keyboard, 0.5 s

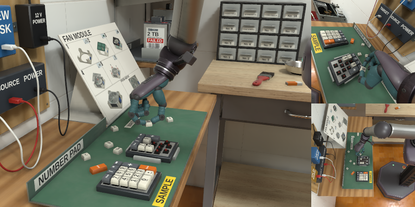R -15 339 806, 7 98 -19, -94 0 -34, 5, tips 18 31 107, 18 60 109, 6 44 69, -10 41 62, -22 40 56. Base. Camera 398, 0 33 95, 100 -1 0

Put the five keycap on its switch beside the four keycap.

> d9 f10 s45 q39 x3
